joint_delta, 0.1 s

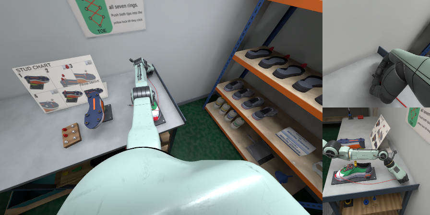R joints 19 65 26 -20 -54 64, 902 -315 -3, 33 12 -93, 36 -93 0, 2, tips 23 41 128, 24 72 131, 8 52 89, -13 48 80. Torso joints 522. Base. Camera 94 -35 633, 51 -28 -81, -48 -88 0

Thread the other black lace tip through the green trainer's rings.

R500499498499502501500t499501501i500499500m500500500r500500500 B500500500
